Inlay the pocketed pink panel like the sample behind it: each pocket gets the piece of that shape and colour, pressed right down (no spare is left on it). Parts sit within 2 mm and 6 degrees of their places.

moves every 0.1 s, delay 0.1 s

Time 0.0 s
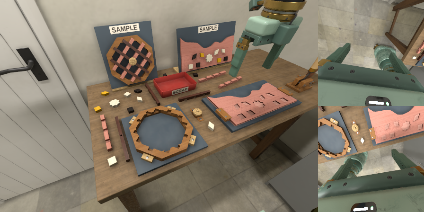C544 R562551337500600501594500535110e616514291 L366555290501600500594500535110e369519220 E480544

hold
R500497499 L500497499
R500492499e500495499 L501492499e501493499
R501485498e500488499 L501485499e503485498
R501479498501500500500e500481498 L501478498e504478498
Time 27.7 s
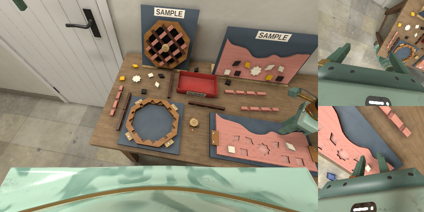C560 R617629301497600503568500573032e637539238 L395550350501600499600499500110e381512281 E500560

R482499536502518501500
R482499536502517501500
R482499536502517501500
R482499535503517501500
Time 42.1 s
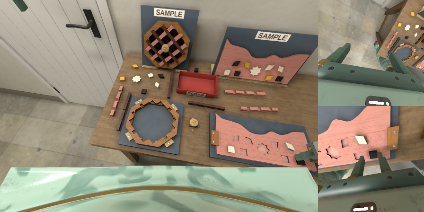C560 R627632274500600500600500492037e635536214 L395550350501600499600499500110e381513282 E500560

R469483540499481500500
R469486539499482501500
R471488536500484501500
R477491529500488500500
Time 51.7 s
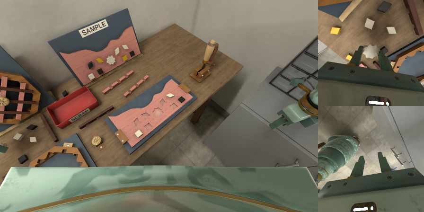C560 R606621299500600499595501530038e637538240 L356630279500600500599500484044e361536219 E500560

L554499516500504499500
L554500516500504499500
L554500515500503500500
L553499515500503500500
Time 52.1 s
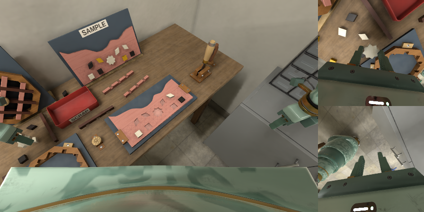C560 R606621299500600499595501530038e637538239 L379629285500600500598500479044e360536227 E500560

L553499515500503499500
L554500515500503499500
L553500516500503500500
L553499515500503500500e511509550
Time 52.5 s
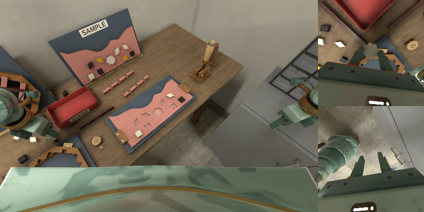C560 R606621299500600499595501530038e637538239 L401629292500600500597500475044e361540243 E500560

L553499515500503499500e516508552
L553499516500504499500e520507553
L553500515500503500500
L553500515501503500500
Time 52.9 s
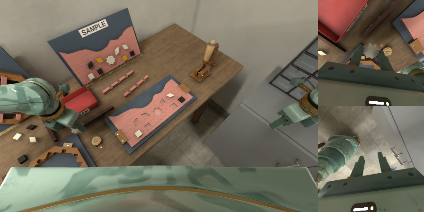C560 R606621299500600499595501530038e637538239 L423629298500600499595500470044e367544265 E500560

L553499515500503499500
L553499515500503499500
L553499515500503500500
L553499516501504500500
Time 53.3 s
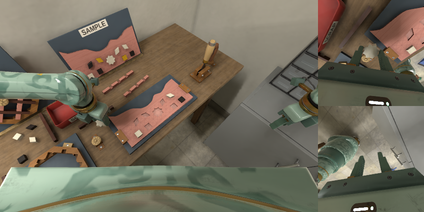C560 R606621299500600499595501530038e637538239 L445629305500600499594500466044e381547285 E500560

L553499516501504499500
L553499515500503499500
L552500515500503500500
L552500515501503500500
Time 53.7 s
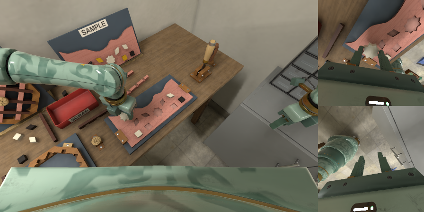C560 R606621299500600499595501530038e637538239 L467629312500600500592500462044e401549300 E500560

L552500515501503499500
L549502514500503499500
L544505513500503499500
L529512509
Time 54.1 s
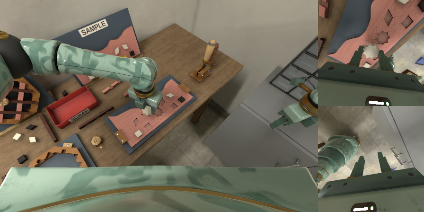C560 R606621299500600499595501530038e637538239 L487629317499600500591500458044e422551308 E500560

L514516505501501500500
L503512501
hold
L499500500
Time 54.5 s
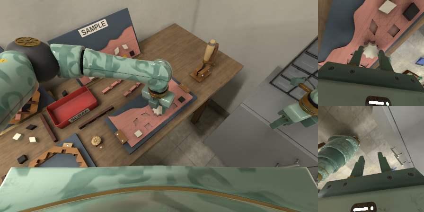C560 R606621299500600499595501530038e637538239 L498635320499600500590501456044e431555308 E500560

hold
L499501500
L499505501
L498509501
L499508501
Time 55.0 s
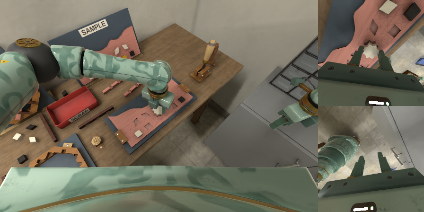C560 R606621299500600499595501530038e637538239 L497636321499600500590500456044e431556308 E500560

L499506501
L500504500
L500504499
L500504499
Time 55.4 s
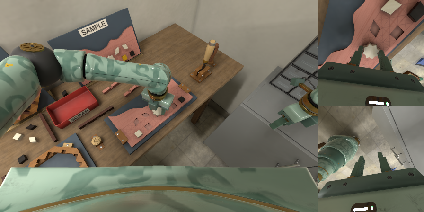C560 R606621299500600499595501530038e637538239 L497639321499600500590501456044e431558307 E500560

L500504500
hold
hold
L499506500
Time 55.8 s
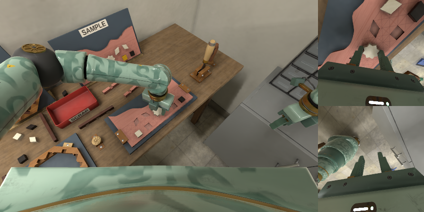C560 R606621299500600499595501530038e637538239 L497639321499600500590501456044e432559308 E500560

L499508500
L499509500
L499510500
hold
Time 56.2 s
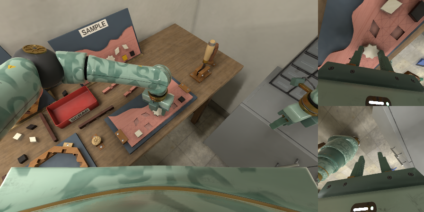C560 R606621299500600499595501530038e637538240 L497640322500600500590501456044e432559308 E500560

hold
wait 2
L499504500
L499501500500500500510
L499500500500500500507
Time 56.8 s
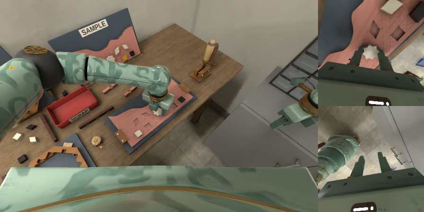C560 R606621299500600499595501530038e637538239 L497641322500600501590501456044e432560307 E500560

L500500500
hold
L500499500
L500493500
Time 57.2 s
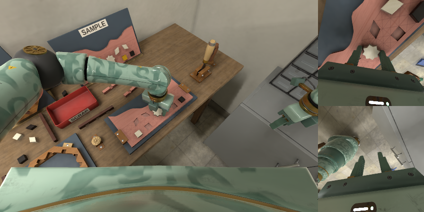C560 R606621299500600499595501530038e637538239 L497641321500600500590500456050e432560307 E500560

L500487500
L500489499
L500496499
hold
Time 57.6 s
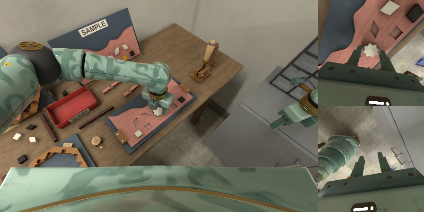C560 R606621299500600499595501530038e637538239 L497637321500600501590501456051e431557308 E500560

hold
L500500499500501500460
L499500499500501500460
L499500500500500500463
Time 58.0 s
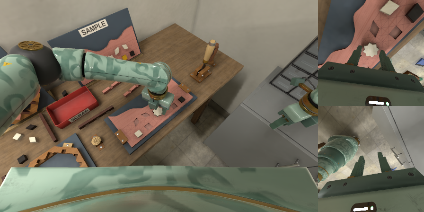C560 R606621299500600499595501530038e637538239 L497637321500600500590501456037e431557308 E500560

L500500500
hold
L500503499
L500506500
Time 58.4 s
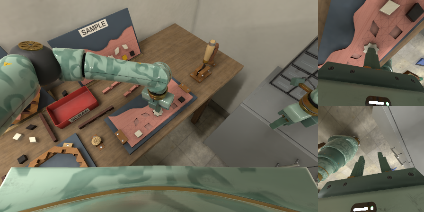C560 R606621299500600499595501530038e637538239 L497637321500600500590500456000e431557308 E500560

L500507500
L500507500
L500510500
L500513500
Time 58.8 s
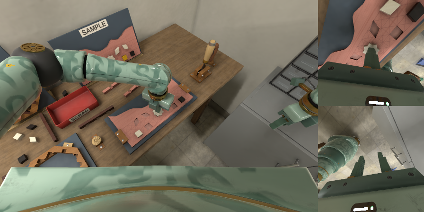C560 R606621299500600499595501530038e637538240 L497639322500600501590501456000e432558308 E500560

L499514500
hold
hold
L496489499500498500500
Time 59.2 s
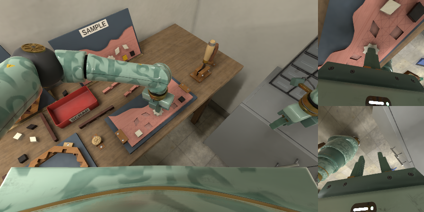C560 R606621299500600499595501530038e637538240 L497639322500600500590501456000e432559308 E500560

L489478496500496500510
L474476491501492499508
L457486483500489499507
L448492480500487500500
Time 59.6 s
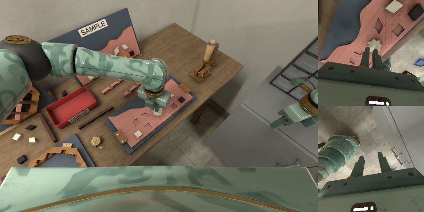C560 R606621299499600499595501530038e637538239 L492632319500600500592500461007e425553307 E500560

L447497481499487500509
L448499481499487500500
L448500481500487500505
L447500480500487501500
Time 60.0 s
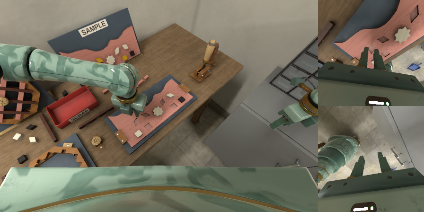C560 R606621299499600499595501530038e637538239 L471630312500600500598500478016e404550301 E500560

L447501480499488501505
L447500481499488500500
L447500481499487500505
L448500480500487500500
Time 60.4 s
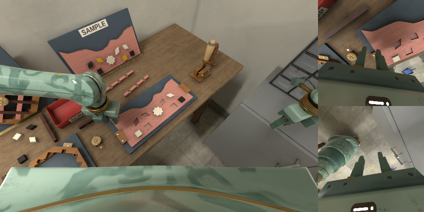C560 R606621299499600499595501530038e637538239 L449630304500600500600500496026e384548288 E500560

L448501480500487501505
L448501481500488501500
L449500481499488500500
L448500481499487500500
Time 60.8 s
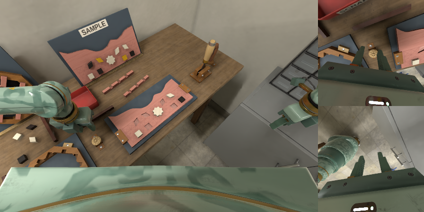C560 R606621299499600499595501530038e637538239 L427631296500600500599500515036e368545267 E500560

L448500481500487501500
L448501481500488501500
L448500481500488500503
L448500481500487500500
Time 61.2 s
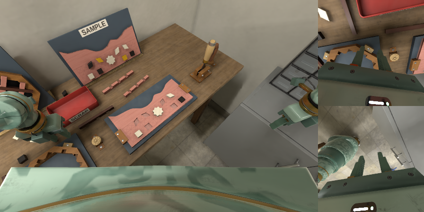C560 R606621299499600499595501530038e637538239 L406631288500600500595500533036e361540243 E500560

L448500481500487501500
L448500482499487501500e501493462
L448500482499488500500e504495465
L448501482500488500500e505496469
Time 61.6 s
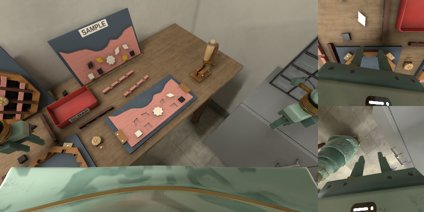C560 R606621299499600499595501530038e637538239 L384631280500600499587500550039e361536224 E500560

L448501481500487501500
L448500481500487501500
L448500481500487500500
L448500481500487500500e503500488
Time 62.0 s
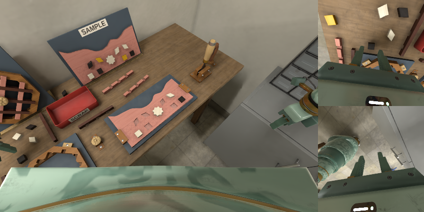C560 R606620299500600499595501530038e637538239 L362630272500600500576500565039e363533213 E500560

L449501481500488501500e502504492
L452505482500489501500e500505499
L458510484500490501500e498506506
L472515490500492500500
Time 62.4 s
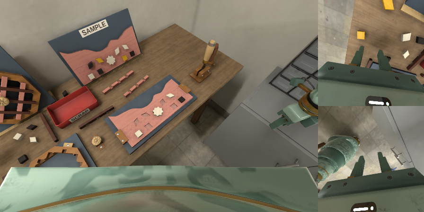C560 R606621299500600499595501530038e637538240 L341632264501600500564500577039e363535210 E500560

L485517495500495501500
L494511499
L499504499
L501500500500500500500
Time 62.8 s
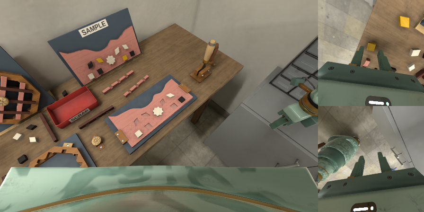C560 R606621299500600499595501530038e637538239 L333638261500600500557500582039e362536214 E500560

hold
hold
L500505501500499500500
L500511501500498500500
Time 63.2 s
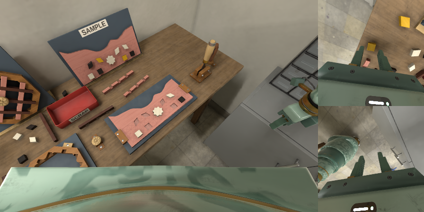C560 R606621299500600499595501530038e637538239 L333638261500600500557500582039e362536214 E500560

L500513501
L500511501
L500509500
L500507499e497499507
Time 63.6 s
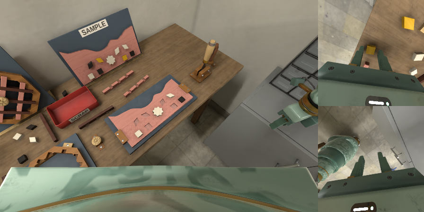C560 R606621299500600499595501530038e637538239 L333643261500600500556500583039e362538218 E500560

Le499499505
hold
hold
L500500500500500500461
hold
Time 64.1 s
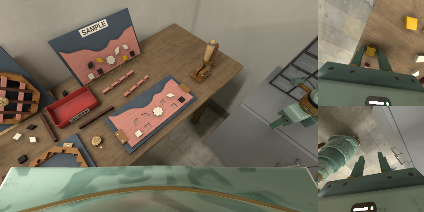C560 R606621299500600499595501530038e637538239 L333645261500600500556500583039e361537220 E500560

hold
hold
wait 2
L501486500500501500500
L504472501500503500500
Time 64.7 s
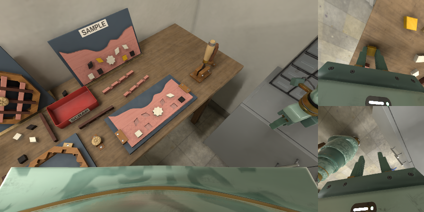C560 R606621299500600499595501530038e637538239 L333645261500600500556500583023e361538221 E500560

L516465504500507500500
L530466510500512500500
L542475516500514500500
L549487518500515500500
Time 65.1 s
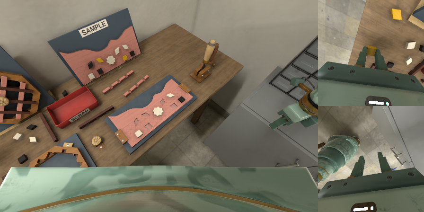C560 R606621299500600499595501530038e637538239 L339632264500600500564500577023e363533212 E500560

L553496519500515499500e499500504
L553499520500515499500e497504511
L553500520500514500500e496506516
L553500519500514500500
